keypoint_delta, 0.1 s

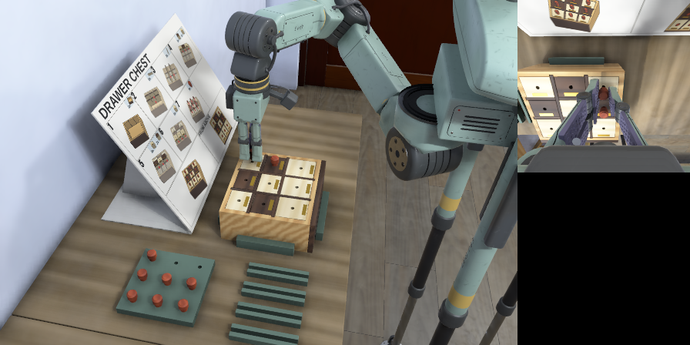R -12 611 786, 0 100 0, 21 0 98, 14. Base. Camera 720, 0 65 76, 100 0 0

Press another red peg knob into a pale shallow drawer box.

R500501500501501506499501494 B500500500
